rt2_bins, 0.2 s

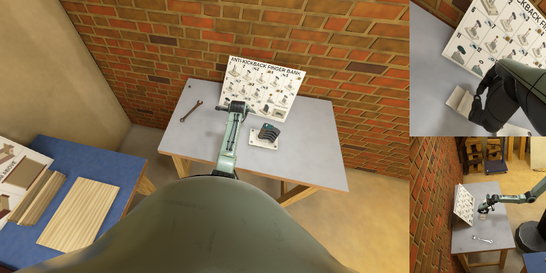R 740 -144 899, 2 -1 -100, 92 -40 2, 5, tips 22 37 129, 24 70 131, 8 53 80, -13 50 72. Base. Camera 99 4 1709, 53 3 -85, 5 -100 0

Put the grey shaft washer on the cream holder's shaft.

0 114 109 157 130 127 127 252 128 128 128 128 128 128 128 128 128 128 128 128 128 128 128
